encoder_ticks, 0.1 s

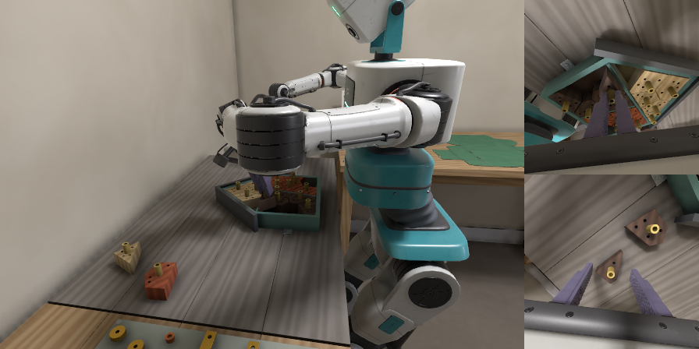R joints 102 77 -108 121 -91 84 -90, 367 -347 55, 0 0 -100, 73 69 0, 72. L joints 94 43 -97 114 111 -67 -49, 363 62 93, -18 -40 -90, 91 -41 0, 12. Torso joints 330. Base. Camera 235 804 452, 17 -91 -38, -99 -16 -4
3211,2923,822,3427,1016,3000,1029,72,3120,2540,947,3340,3308,1283,1489,12,330,0,0,2048

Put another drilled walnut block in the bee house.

3203,2922,818,3427,1008,2991,1030,32,3107,2537,928,3338,3290,1305,1484,0,332,0,0,2048
